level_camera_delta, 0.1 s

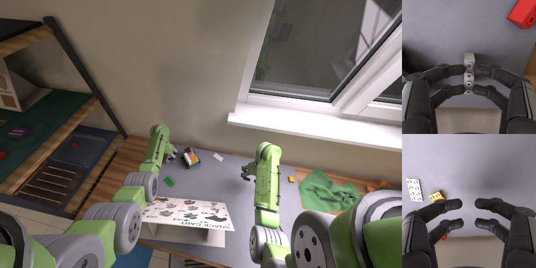R 268 776 310, 0 100 0, -97 0 24, 17, tips 18 -17 131, 18 16 130, -18 17 131, -18 -17 131. L -204 843 473, 0 100 0, -98 0 20, 11, tips 19 14 130, 18 -13 130, -18 -13 130, -18 13 130. Base. Camera 886, 0 79 61, 100 0 0

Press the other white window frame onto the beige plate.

R500500500t500500499i500500500m500500500r500500500 L500500500500500500489t500499499i500503498m500503498r500495498 B500500500
